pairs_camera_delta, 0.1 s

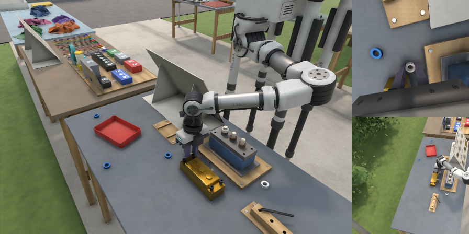R 57 140 878, 0 81 58, 81 -34 47, 24. Base. Camera 639, 0 -82 -58

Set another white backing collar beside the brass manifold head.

position x=+1 y=+2 z=+1 grip=+14 | base forward=+0 left=+0 turn_left=+0.0
